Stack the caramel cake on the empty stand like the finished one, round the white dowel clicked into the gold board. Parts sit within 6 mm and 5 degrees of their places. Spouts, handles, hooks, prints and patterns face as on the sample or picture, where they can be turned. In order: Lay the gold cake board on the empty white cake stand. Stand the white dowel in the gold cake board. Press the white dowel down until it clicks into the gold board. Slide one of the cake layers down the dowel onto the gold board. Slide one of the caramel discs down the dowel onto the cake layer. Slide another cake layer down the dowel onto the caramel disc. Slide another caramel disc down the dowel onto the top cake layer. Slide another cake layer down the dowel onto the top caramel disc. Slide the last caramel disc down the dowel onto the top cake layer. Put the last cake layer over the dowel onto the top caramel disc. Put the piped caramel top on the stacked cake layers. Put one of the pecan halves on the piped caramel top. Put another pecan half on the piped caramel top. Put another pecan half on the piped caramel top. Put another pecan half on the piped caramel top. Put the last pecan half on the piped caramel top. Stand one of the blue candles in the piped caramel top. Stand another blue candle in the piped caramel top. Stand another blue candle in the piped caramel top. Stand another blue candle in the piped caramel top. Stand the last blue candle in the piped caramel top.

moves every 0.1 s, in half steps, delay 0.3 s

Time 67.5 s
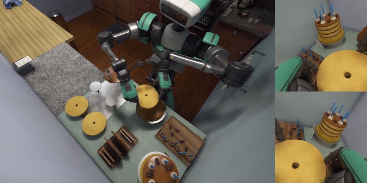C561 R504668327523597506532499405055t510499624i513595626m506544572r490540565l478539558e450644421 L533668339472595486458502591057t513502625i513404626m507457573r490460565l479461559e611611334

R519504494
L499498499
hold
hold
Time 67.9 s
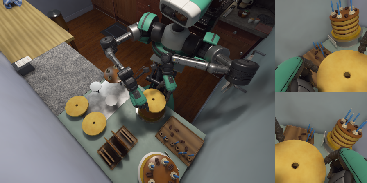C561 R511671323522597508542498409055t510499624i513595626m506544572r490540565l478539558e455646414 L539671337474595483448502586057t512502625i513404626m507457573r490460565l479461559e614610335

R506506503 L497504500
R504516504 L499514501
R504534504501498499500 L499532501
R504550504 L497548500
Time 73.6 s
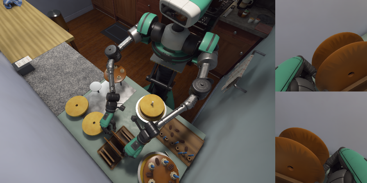C561 R463703289526586455431484429000t515535624i516556626m506544574r490540566l479539560e459662413 L489698265481598497569516571000t515464625i516443626m507457575r490460566l478461560e584645333

Rt501506498i501492497m500500498r500500498l500500499 Lt500492497i501509496m500500497r500500497l501499498
Rt501510496i502488495m500500497r500500497l501500497 Lt501488495i502511495l501500497
R500498500t501511496i502488495m500500497r500500497 L500498500m500500497r500500497l501500497
R501488501t501511496m500500497r500500497l501501497 L500488500t501488496i502511496m500500497r500500497l501500497
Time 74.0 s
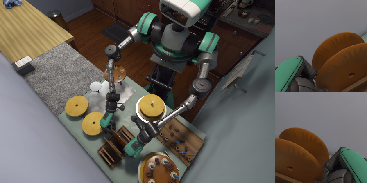C561 R463703289526586455431484429000t515536625i517554626m506544574r490540566l479539560e459662413 L489698265481598497569516571000t515463625i516445626m507457574r490460566l479461559e584645333

R501472501m500500497r500500497l501500497 L500474500m500500497r500500497
R501452501m500500497r500500497 L501452501499502501500m500500497r500500497l500500498
R501436501497502500500m500500497r500500497l500500498 L500436503500504503500e510468496
R501430507494502505500 L498430504498510507500m500500497r500499497l500500498
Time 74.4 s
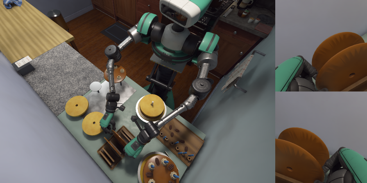C561 R463702289526586456431484429000t515537624i517553626m506544570r490540562l479540556e459661413 L489697265481598497569516571000t515462624i517446625m507456570r490460562l479461556e584644333

R504436513490500509500m500500497r500501497l500500498 L498438504496518514500
R509446519485500513500 L502450509495524521500t502489496m500500497r500499498l500499498
R516454523482500519500m500500497l500501498e480496532 L508458515495528524500
R521460529482500522500e480500534 L513464520492530526500m500499498r499499498
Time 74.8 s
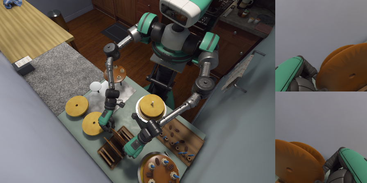C561 R463690290524585453431481430000t515537624i517553626m506544567r490540559l479540554e456658415 L489685266477597497572519567000t515462624i517445625m507456567r490460559l479461553e587640332

R527464532480498523500m500501498r499501499e483506535 L517466525490528528500
R532472538482498525500e486514535 L524474530490528528500m500499498r500499499l500499499
R536474540480498526500l500501499e487514533 L527476532490528528500
R539478543482496527500r500501499 L531482537489528529500r500498499l500499499
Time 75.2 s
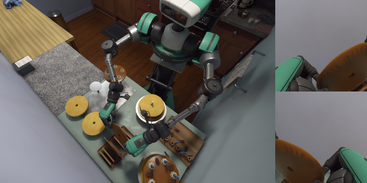C561 R466680294513581442435463434000t515537624i517553626m506544564r490541557l479540552e452658422 L490676269460592498579535550000t515462624i517446625m507456564r490459557l479460552e599644329

R542482543483496529500 L535484539487526528500
R544482546482496530500 L536486540486526529500
R547486549483496532500 L539488543486526529500
R550490549486496532500e496510522 L542492546484526528500
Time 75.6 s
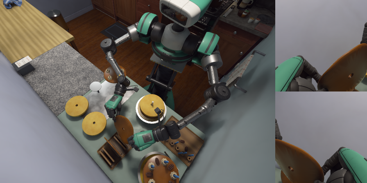C561 R472675303499573432445443439000t515537624i517553626m506545563r490542556l478541551e450661428 L495671276443582500578555531000t515462624i517446625m507455563r490457556l478459551e612654329

R551492551487496533500e498508518 L544492546483526526500
R554492551486496535500e498510515 L546496548483526526500
R555496552487496536500e499512514 L547498549482526527500
R555496552490494536500e501512513 L550498549482524527500
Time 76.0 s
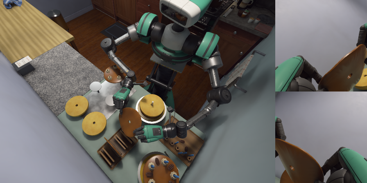C561 R481671312486563424461425446000t515537624i517553626m506545563r490542556l478541551e449663433 L503668285428569502569572510000t515462624i517446625m507455563r490457556l478458551e622666334

R557496554490494536500e501512513 L551498551480524526500
R561500555491496538500e503512506 L553502552480526526500e518552535
R564500556492496539500e504510499 L554502554477526526500e509554537
R565502554494496541500e504510496 L557506554478524523500e508550539
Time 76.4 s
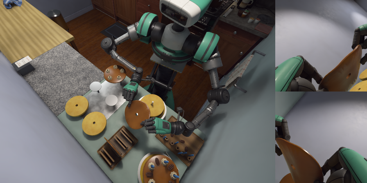C561 R492669323474551418484414452000t516537624i517553626m506545563r490542556l478541551e449666436 L513667295416555506554584489000t516462624i517446625m507455563r490457556l478458551e629677340

R565502554497496541500e507512493 L557504554476524521500
R567500553498496540500e509512489 L558504552478524520500e507532531
R566500549501496537500e509510483 L554504548478524517500e506528527
R551500535501498528500e509508483 L542504537482518510500e505516517
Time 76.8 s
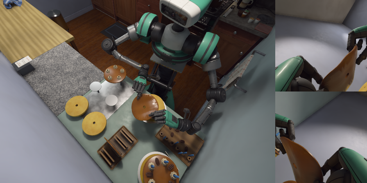C561 R505668335464537414510410457000t517537624i517553626m506545563r490542556l478541551e450668436 L524666306409541512535588467000t516462624i517446625m507455563r490457556l478458551e632686348

R533502521502500520500e506506486 L527502524488514505500
R517502509 L512502511
R506502503501498504500
R500500500 L499502501500502500500
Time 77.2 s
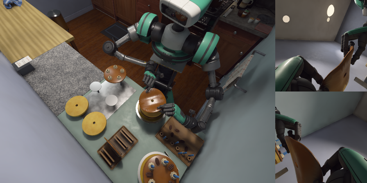C561 R517668344459528413530414458000t517537624i517553626m506545563r490542556l478541551e452670432 L534666314407533518520585451000t517462624i517446625m507455563r490457556l478458551e634690352

hold
hold
hold
hold
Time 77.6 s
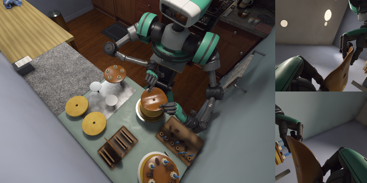C561 R518668345458527413533416458000t517537624i517553626m506545563r490542556l478541551e451670432 L535667315408532520519584449000t517462624i517446625m507455563r490457556l478458551e634690352

Rt498510497r500501500
L498500504
hold
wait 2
R500506500 L497506500
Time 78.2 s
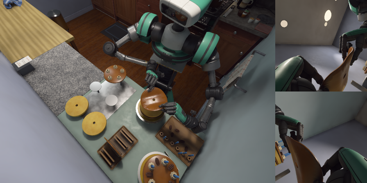C561 R518668345458527413533416458000t517536624i517553626m506545563r490543556l478541551e451670432 L535667315408533520519584449000t517463624i517446625m507455563r490457556l478458551e634690352

R499514499 L497514500
R497528497 L497528500
R497540500 L497540500
R499552501 L496552501
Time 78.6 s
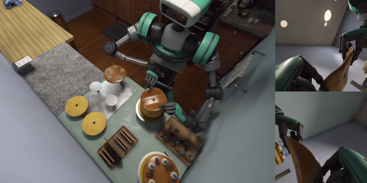C561 R518669345458527413533416458000t517536624i517553626m506545563r490543556l478541551e452670433 L535668315408533520519584449000t517463624i517446625m507455563r490457556l478458551e633690353

R500556500e507516502 L499556501
R501550499 L499550501
R501540499500500500500t498508498i501491497 L499540501t500491497i501508497
R500524500t499503499i500497499 L500524500t500497499i500503499
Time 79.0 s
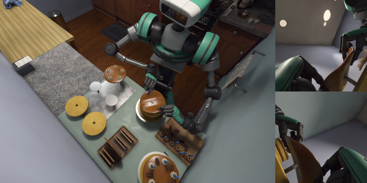C561 R517679345458527413533416458000t517536624i517553626m506545563r490543556l478541551e453674434 L534678315408532520518584450000t517463624i517446625m507455563r490457556l478458551e632693355

R500510500t500499500i500501500 L501510501t500501500i500499500e504496499
R500500500i500501500 Li500498500
Rt500498500i500502500 L499498501t501501500i500498500
R500496500t501497500i500502500 L499496501t501502500i500497500
